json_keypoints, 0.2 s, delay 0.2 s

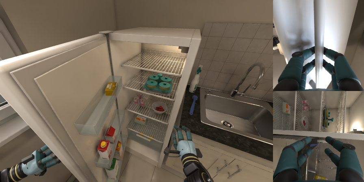R 454 -208 651, 97 -8 -21, 21 -2 98, 35, tips 19 -26 131, 19 25 131, -19 25 131, -19 -25 131. L 391 330 632, 63 -78 1, 78 63 0, 0, tips 19 4 130, 19 -5 130, -19 -3 130, -19 6 130. Base. Head 0 34. Camera 140 2 1113, 82 0 -57, 0 -100 0
{"right": {"points": [336.6, -198.0, 675.9, 447.9, -207.5, 624.3, 459.2, -208.5, 677.8], "thumb": [18.5, -25.6, 130.9], "index": [18.6, 25.3, 131.1], "middle": [-18.6, 24.9, 131.4], "ring": [-18.6, -25.4, 131.1]}, "left": {"points": [315.2, 422.9, 631.7, 398.5, 335.9, 632.4, 382.9, 323.3, 632.3], "thumb": [18.9, 4.4, 129.6], "index": [18.6, -4.8, 130.3], "middle": [-18.6, -3.2, 130.2], "ring": [-18.6, 6.0, 129.9]}, "base": [0.0, 0.0, 0.000], "head": [0.001, 0.602]}

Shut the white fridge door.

{"right": {"points": [328.9, -300.0, 624.4, 440.0, -310.4, 572.5, 451.4, -311.4, 626.2], "thumb": [18.7, -26.3, 130.9], "index": [18.6, 25.8, 131.0], "middle": [-18.6, 25.1, 130.9], "ring": [-18.6, -25.3, 131.1]}, "left": {"points": [295.0, 309.3, 632.2, 380.7, 224.8, 632.3, 365.5, 211.7, 632.3], "thumb": [18.8, -20.3, 113.0], "index": [18.6, 31.8, 101.8], "middle": [-18.6, 32.9, 101.0], "ring": [-18.6, -29.8, 102.6]}, "base": [0.0, 0.1, 0.000]}
